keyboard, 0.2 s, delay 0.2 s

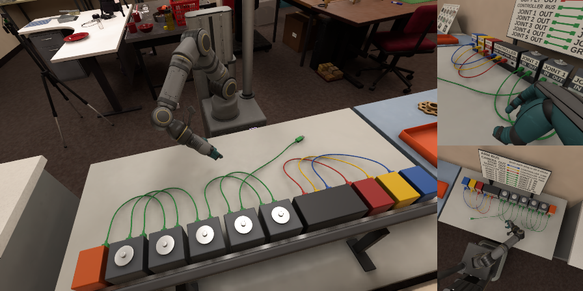R -53 528 466, 48 82 31, 56 -1 -83, 15, tips 13 20 104, 13 59 106, 5 37 62. Base. Camera 611, -7 72 69, 100 9 0

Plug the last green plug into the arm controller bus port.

B -6 60 -0.1
